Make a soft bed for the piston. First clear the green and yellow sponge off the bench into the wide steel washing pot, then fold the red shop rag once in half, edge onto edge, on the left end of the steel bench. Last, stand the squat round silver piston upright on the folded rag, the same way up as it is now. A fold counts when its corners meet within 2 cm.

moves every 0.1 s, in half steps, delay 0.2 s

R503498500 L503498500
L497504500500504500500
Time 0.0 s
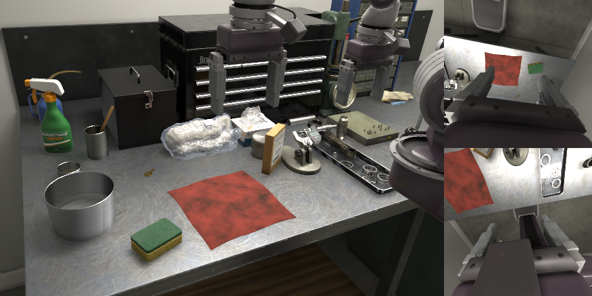C528 R578579454501600500590499543094e626475434 L509563401501600500410500456094e563466382

L492514501500510500500
L482530503500520500500
L472544505500528500500
L464552506502532501500
L460554508500536503500
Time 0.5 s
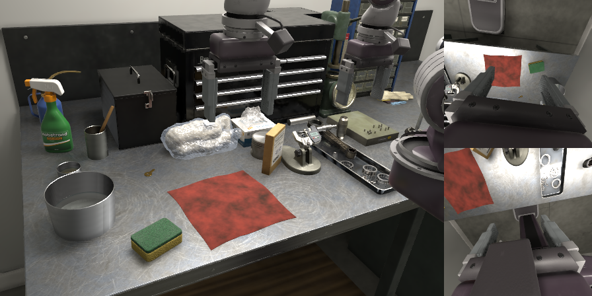C528 R578578454501600500590499543094e626475434 L505570401501600500405501469094e556469385

L460556508500538503500
L461556506500536503500
L461556506500536503500
L461558506499538502500
L460558508500538500500
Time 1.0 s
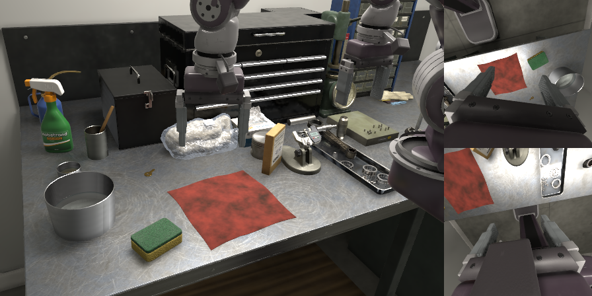C528 R578579454501600500590499543094e626475434 L494585404501600500400501502094e539477389

L458556507502538501500
L459556505500538503500
L461556506500536503500
L461556506500536503500
L460558508500538503500
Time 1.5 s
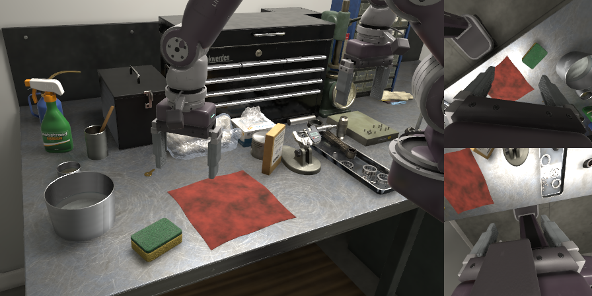C528 R578579454501600500590499543094e626475434 L483601406501600499406501535094e525490393

L458560507500538503500
L459568505502538501500
L465578505502532501500
L473584504500524503500
L485574503500516503500
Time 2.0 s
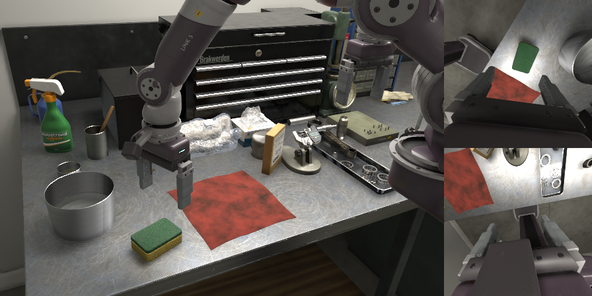C528 R578579454501600500590499543094e626475434 L472619408501600500423501564094e513507395

L493554502500508503500
L500532500
L503512500
hold
hold
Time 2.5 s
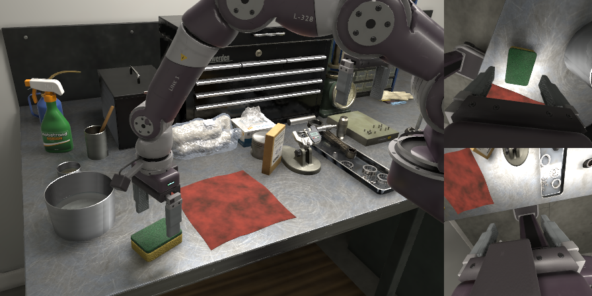C528 R578579454501600500590499543094e626475434 L469632408500600500428500570094e509518396

hold
hold
L504494498
hold
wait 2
L501512498500502500500
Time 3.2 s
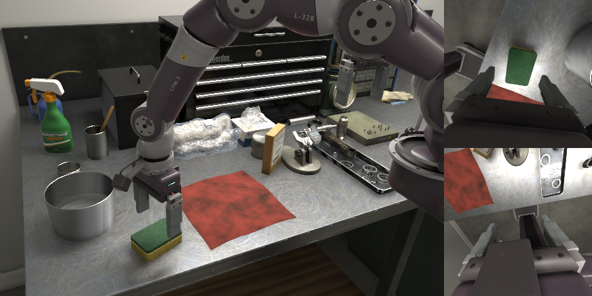C528 R578579454501600500590499543094e626475434 L469632408500600500428500570094e509518396

L500530497
L500546497
L498552499502500501500
L500548500
L500534500
L501516498
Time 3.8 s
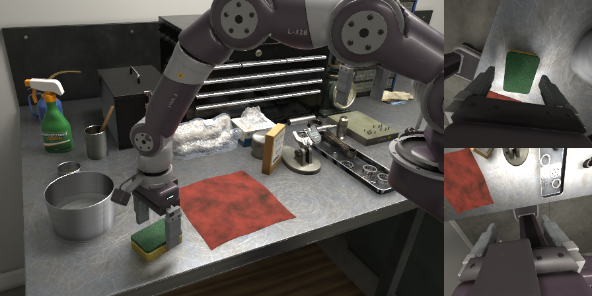C528 R577579454501600500590499543094e626475434 L469642408500600500429500570094e506528397

L503504500
hold
L503496500500500500460
L503496500500500500460
L501498498500500500466
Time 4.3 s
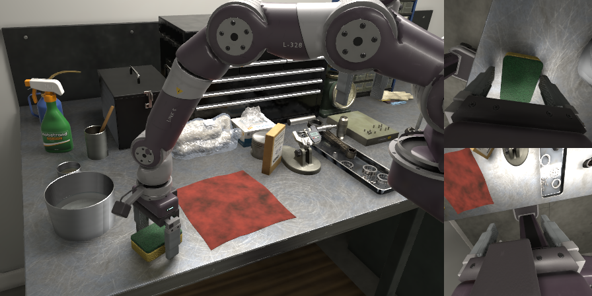C528 R578579454501600500590499543094e626475434 L468646408500600500429500570094e506530397

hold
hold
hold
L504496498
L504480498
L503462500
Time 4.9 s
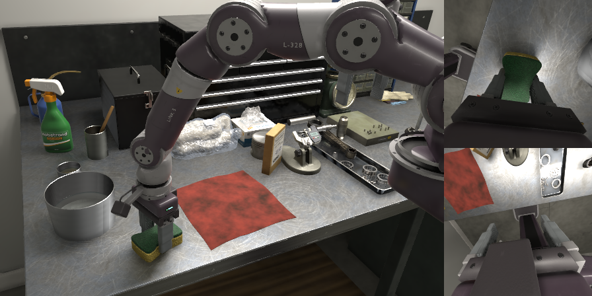C528 R578579454501600500590499543094e626475434 L468646408500600500429500570051e506530397

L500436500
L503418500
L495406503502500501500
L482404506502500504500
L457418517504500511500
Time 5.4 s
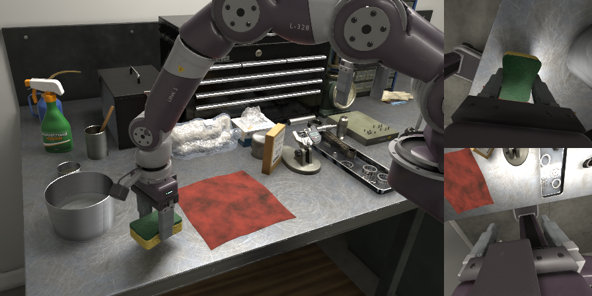C528 R578579454501600500590499543094e626475434 L468632408500600500429500570062e509516396

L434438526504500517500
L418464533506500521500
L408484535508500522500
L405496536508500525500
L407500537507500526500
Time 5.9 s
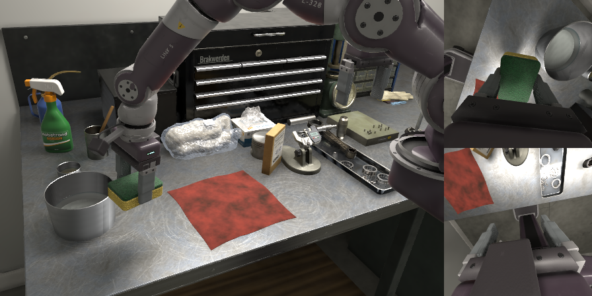C528 R578579454501600500590499543094e626475434 L452616415487599505430487570065e510514397

L411500535507500526500
L418500533508500525500
L437500526507500519500
L457500517504500514500
L478498508
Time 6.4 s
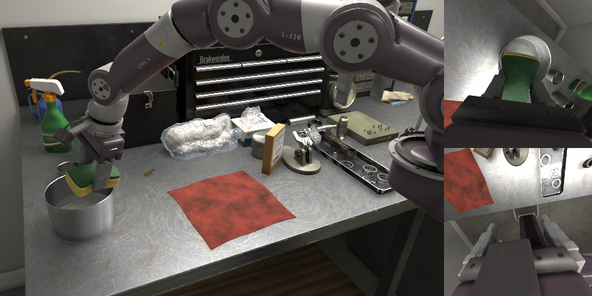C528 R578579455501600500590499543094e626475434 L429616424467594511434469569051e505529399

L496498502502500504500
hold
hold
R500504497500494500500 L502518501
R494510495500484500500 L500540500
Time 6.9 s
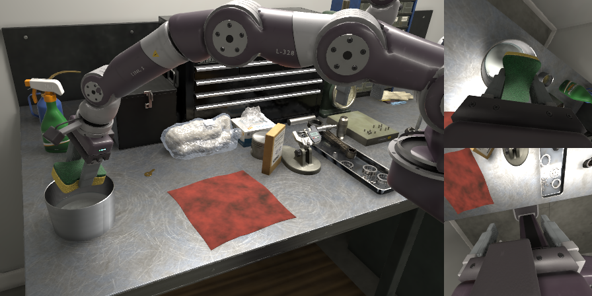C528 R578579454501600500590499543094e626475434 L424616426463592512435465568051e505532400

R488518493500476500500 L499562502500500503500
R483522489500468500500 L497570500
R482524487502464501500 L500564500500500503500
R482524487500462503492 L501546498500500503521
R483524489499462502500 L503522500
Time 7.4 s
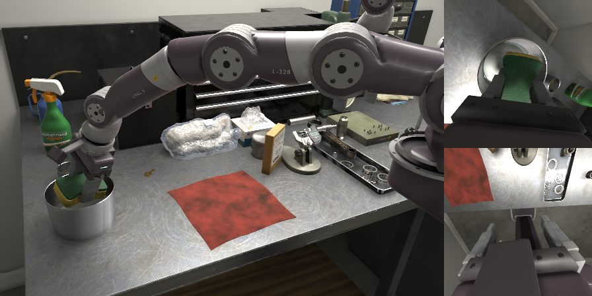C528 R574583453501600500580499561094e621478434 L423631426462592512436465568051e504547400

R483526489500462500489 L506502499
R482526487502464501500 L508478499
R482526487502464501493 L514458496
R483526489499462502500 L519430493
R483526489499462502492 L529414490
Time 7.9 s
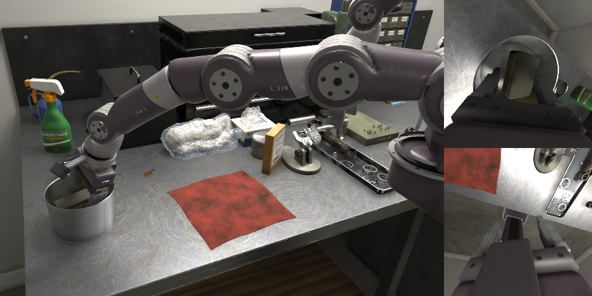C528 R568590450501600500554499584071e614484434 L423633427461591512436464568072e504544400

R482526487500462500500 L551414488498504493500
R482524487502462501492 L578432484495508488492
R482526487500464503500 L596462481491512482500
R482528487499462502491 L610486480490514478488
R479528488500462500500 L613498480491514477500
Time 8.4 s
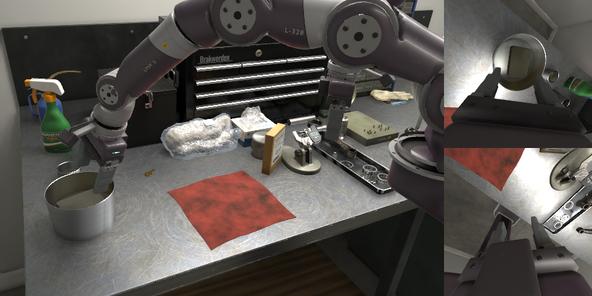C528 R563598447501600500521500598055e608490434 L436614423466593512437468571064e510516399

R479530488502462501487 L614500478491516477487
R479534488500462503500 L616502477489516475500
R477538486500464503491 L614506478490514478486
R477544486500464500500 L610516480491514480500
R476550485500462500500 L608528480491512482500
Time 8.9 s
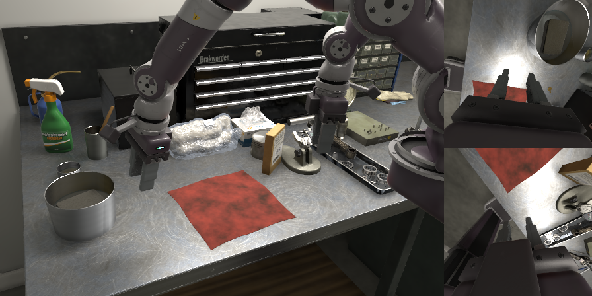C528 R557606444500600500486500599024e601498433 L465614418485599506443487581026e517504398

R470562483500462503500 L600544480493510484500
R467576480500466503500 L591558482495508488500
R469584482500476503500 L576568487496504492500
R472586484500484500500 L563572490
R481570489 L546560492
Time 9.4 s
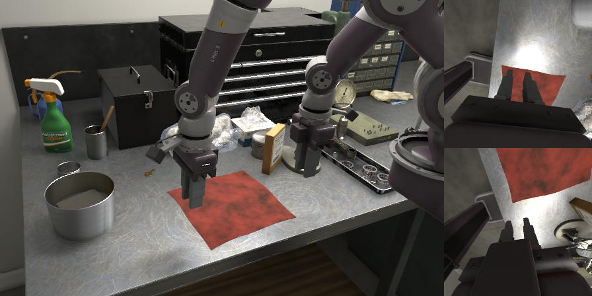C528 R548624440500600500455500589024e592515431 L491626412498600501450499587025e519506401

R488550493500498503500 L532542493
R495522496e496522499 L517518496e485514506
Re498508499
L503498500
hold
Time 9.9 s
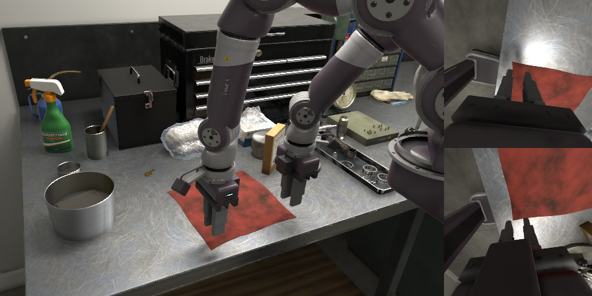C528 R544637438500600500450500587024e588526430 L499637411500600500450500587025e516512403

hold
hold
R504498498
R504496498
hold
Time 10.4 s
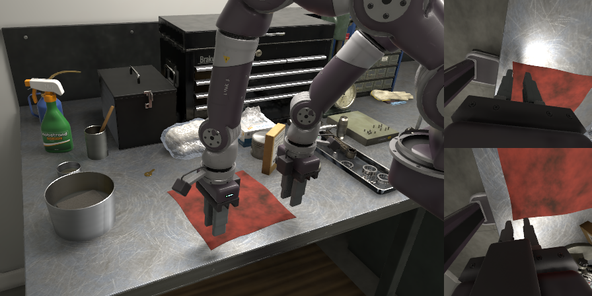C528 R544637438500600500450500587024e588526430 L499638411500600500450500587025e516513403

hold
hold
hold
R502510501 L500508500
R500530503500498500500 L497528500500498500500
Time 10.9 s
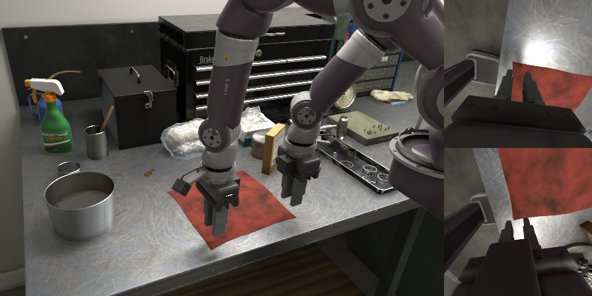C528 R544637438500600500450500587024e588526430 L499638411500600500450500587025e516513403

R499542504500496500500 L497538500
R499534504500496500500 L497532500500498500500
R500522503 L500518500500498500500
R503510500 L503508500
R504504498 L503502500
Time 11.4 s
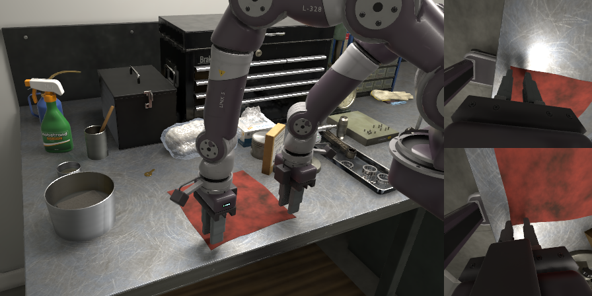C528 R543645439500600500448500586024e587534431 L498645411500600500449500586025e513520404

R504504498 L503502500
R503504500 L503502500
R500504500 L501502498
R501504498 L501502498
R504504498 L503502500
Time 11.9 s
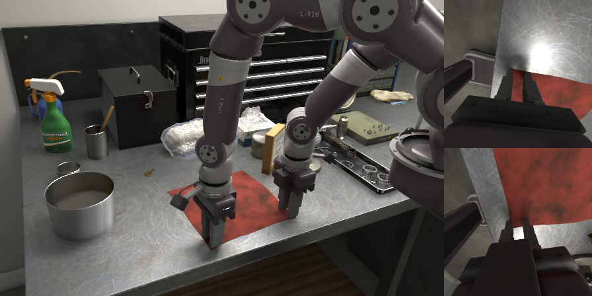C528 R543647439500600500448500586024e587536431 L498646411500600500449500586025e513521404

R504502498 L503502500
R503502500 L503502500
R503504500 L503502500
R503504500 L503502500
R503504500
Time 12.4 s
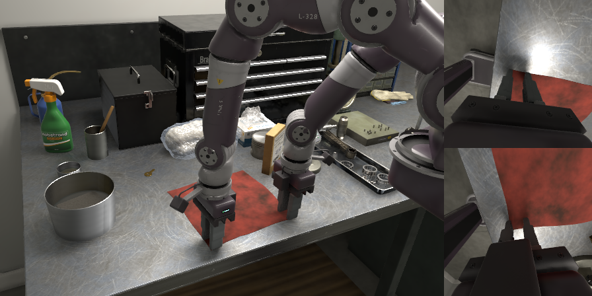C528 R543648439500600500448500586024e587537431 L498648411500600500449500586025e513522405

L501502498
hold
hold
R503504500500500500494 L503502500500500500494
hold
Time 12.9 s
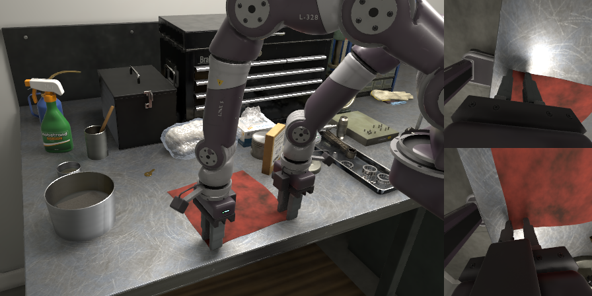C528 R543648439500600500448500586024e587537431 L498648411500600500449500586025e513522404

R503504500500500500494 L503502500500500500494
hold
R504504498500500500495 L503502500500500500496
hold
R504504498500500500497 L503502500500500500497
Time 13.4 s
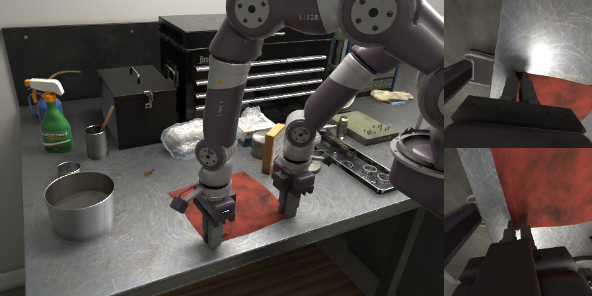C528 R543648439500600500448500586009e587537431 L498648411500600500449500586008e513522405

hold
R503504500500500500497
hold
R506502499 L503500497500500500497
R505492497500500500504 L504490495
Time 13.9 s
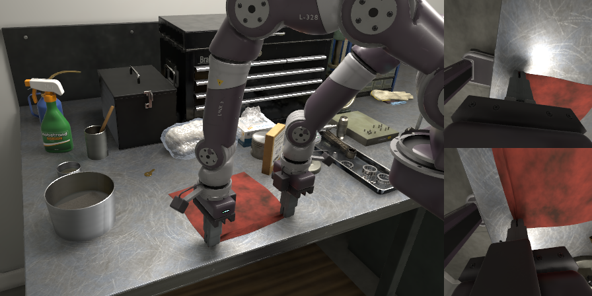C528 R543648439500600500448500586002e587537431 L498648411500600500448500586003e513522405

R507478495 L505476494
R507470495 L507468495500500500504
R508470494 L508470494
R507482495 L507482495
R504492498
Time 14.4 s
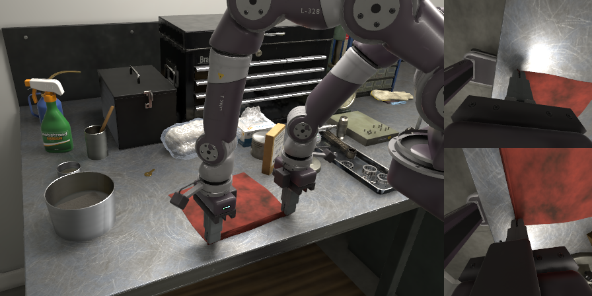C528 R544644438500600500448500586002e588532430 L498643411500600500449500586003e514517403

hold
hold
hold
hold
hold
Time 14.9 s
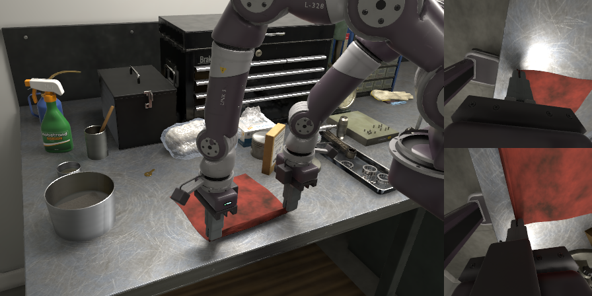C528 R544643438500600500448500586002e588531430 L499642410501600500449500586003e514517403

R501496498 L501494498
R501480498 L501478498
R503458497 L504458498
R505432497 L505434497
R507414495 L507416495
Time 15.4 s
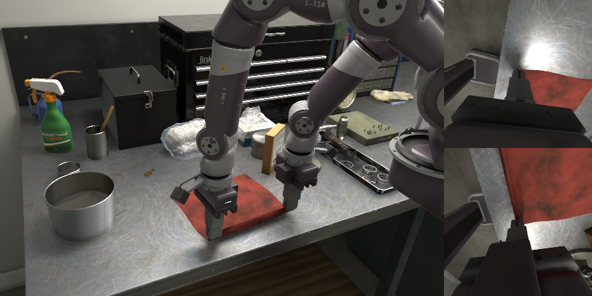C528 R544640438500600500448500586002e588527430 L498639410500600500449500586003e516513403

R505406494 L507406495500500500500
R505402494 L505400497
R505402494 L505402497
R504402495 L505404497
R504400495 L507402495
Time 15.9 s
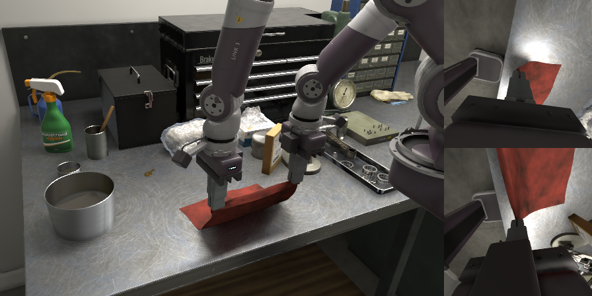C528 R545617437499600500448499586002e594508428 L499616409499600500449499586003e526493398

R505404494498500499500 L507402495500500500500
R504406495 L507406495
R504418498 L503418500
R498470509 L497470510
R488520521 L488520521
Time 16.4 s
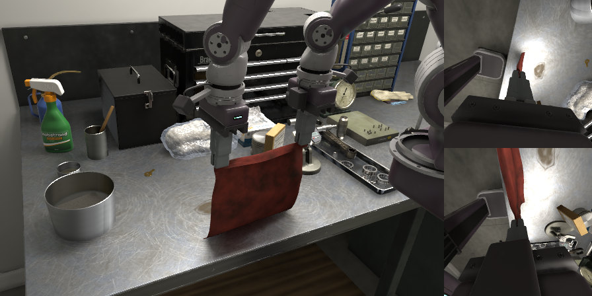C528 R545592436499600500448500586002e602494427 L500592409499600500449499586003e541477392

R481550529 L483548527
R480554530 L480552530
R484554531500500503500 L482552531
R486554533 L483552533
R485554534502500504500 L486552533
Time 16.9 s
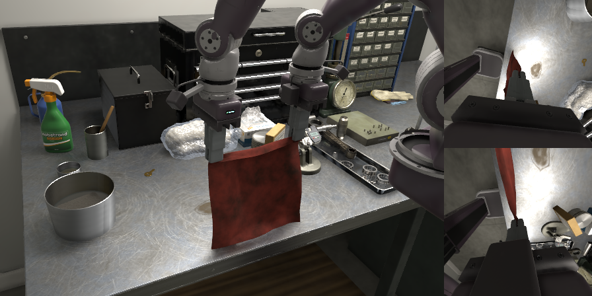C528 R541600442501600499448501586002e597504431 L496599415500600500449500586003e532486398

R482554534 L482554534
R479554535500500503500 L481556536
R479554535500500503500 L479556535
R481556536 L479554535
R482552534501500506500 L482550534
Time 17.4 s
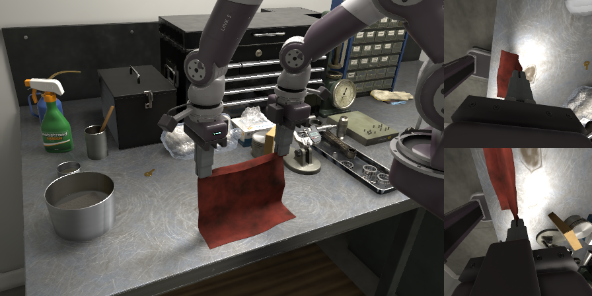C528 R535614451499600499448500586002e591519437 L491614424500600500449500586003e523499407

R487544528 L484542528
R491534521 L489532522
R495518512 L495516512
hold
hold
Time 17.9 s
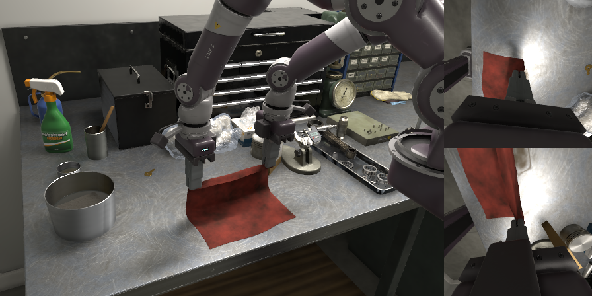C528 R531627459497600499448499586002e589532441 L486626432500600500449500586003e519510412

hold
R504498498
hold
R508502491500500500490 L506502492500500500490
R516506477 L516506477
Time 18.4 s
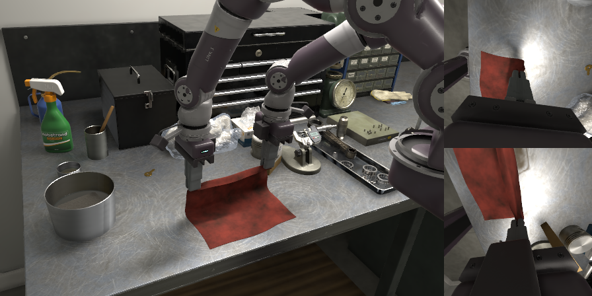C528 R531627459496600500448499586002e589532441 L486626432500600500449500586003e519510412

R524512462501500498500 L525512461
R531516450 L530516452500498500500
R535520443500500497500 L535520446
R536520444498500496500 L535520446
R534524450 L532524449
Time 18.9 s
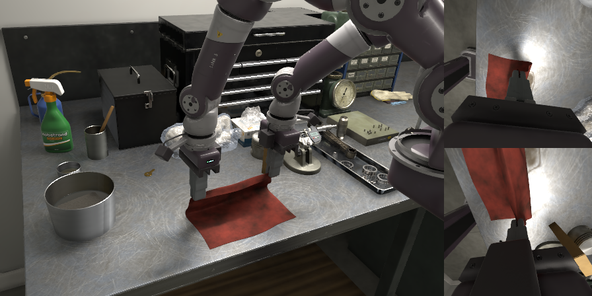C528 R536630450497600500448498586002e589528436 L491630423500600500448500585003e518509408

R529530456500500497500 L530530455
R521538465 L523536467
R516546477 L515546479
R508544491 L506544490
R503536497 L503536497
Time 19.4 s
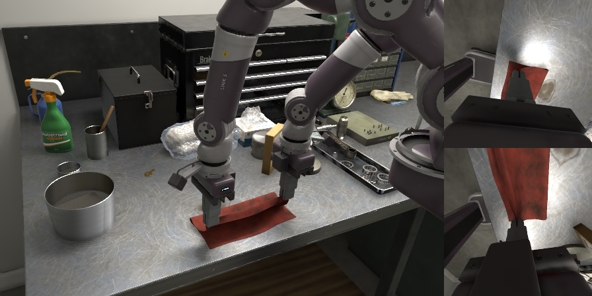C528 R542639439500600500448500586002e588530431 L498638412500600500448500585003e515515404

R502528501 L502528501
R502522504 L501522506
R499516504 L501514506
hold
R505502497 L504500495
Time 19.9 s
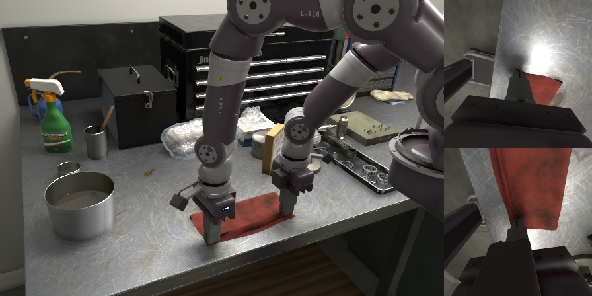C528 R542648439500600500448500586002e587537431 L497647412500600500448500585003e513522405

R508502491 L508500491
R512502486500500500512 L510500485500500500512
R513502485 L511500483
R512504486500500500523 L510500488500500500515
L508500494
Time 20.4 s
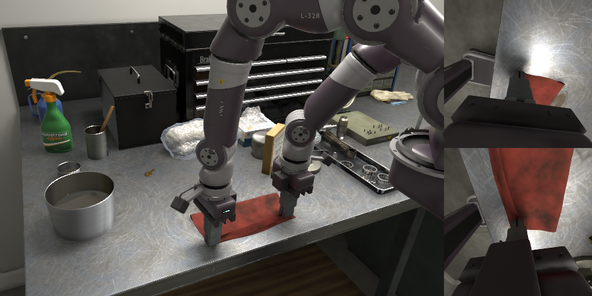C528 R543648437500600500448500586014e587536430 L498647410500600500448500585014e513522403

hold
R506502499
R506492499 L503488500
R504478498 L503470497
R506452499 L503444505500496500500
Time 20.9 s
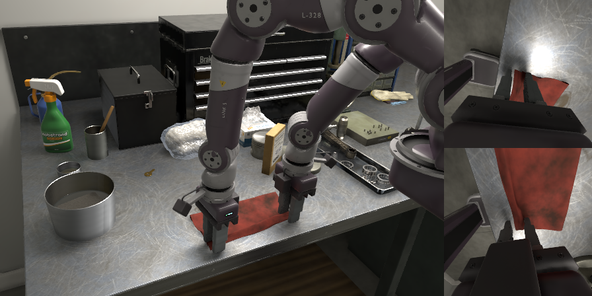C528 R544648436499600500448499586028e587535429 L499647409500600500448500585028e513521403

R513428500 L506420518500490500500
R526416506 L509416539500482500510
R541416513 L514432561501472498500
R559426520 L514454577501464498516
R573440527 L515470582503462500500
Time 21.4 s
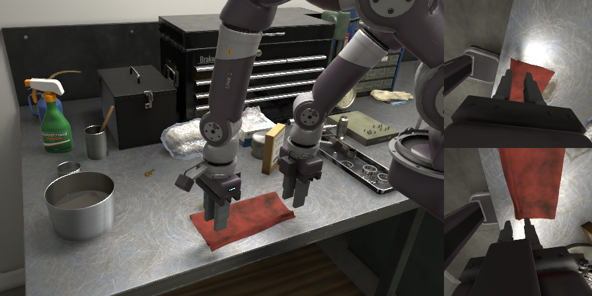C528 R547633437499600500448499586028e592518430 L500631415499600500440499580038e521506406

R582454529 L513480581504462498507
R588460532 L512480583504460498500
R587464531 L515482582503460500507
R583466528 L516480581503462500500
R570470525 L514480580503462500507
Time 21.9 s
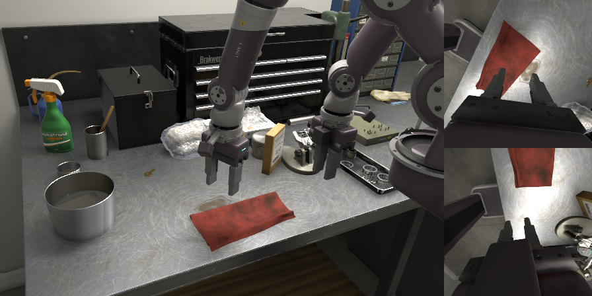C528 R566619444499600500448499586028e603500435 L503624436500600502416499554060e528504417

R553480518 L514480580504462501500
R531488510 L513482578504462501507
R516494503 L513482581504462498500
L514482580504462498508
L513480578503464500500
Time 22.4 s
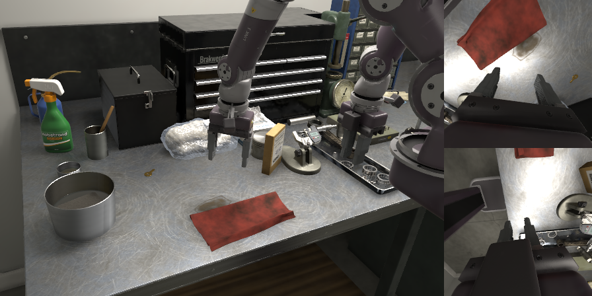C528 R580613449499600500448500586028e610493438 L507620458498600503402497521074e535505427

L514482580504462501508
L520486576504462501500
L524490575503462500505
L526494571503462500500
L532502568503462500500
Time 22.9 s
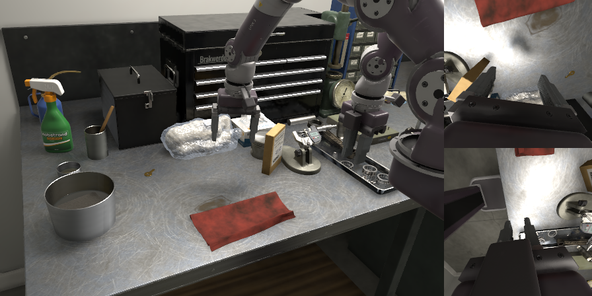C528 R580613449500600500448500586028e610493438 L510616479497600505401497486094e540510436

L537508565503462500500
L543514564506462499500
L548520561506462499500
L552524556503462500500
L555526556503462500500
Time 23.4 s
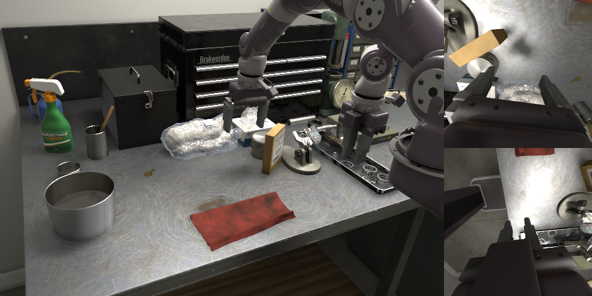C528 R580613449500600500448500586028e609493438 L519618497495600505412498453094e547520445

L555528553504462501500
L551526551504464501500
L544522544503470500500
L531516531503478500500
L520510517503488500500
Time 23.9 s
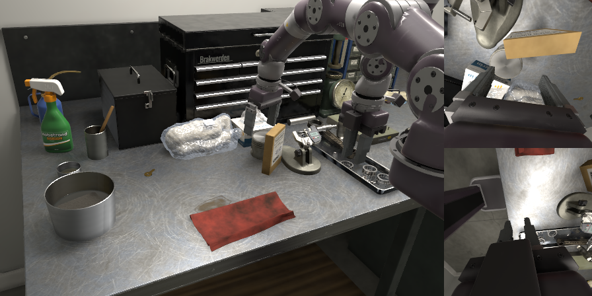C528 R580613449500600500448500586028e609493438 L533625511493600505433499426094e556534452

R501498498
L503498500
hold
hold
R523498506 L501516496
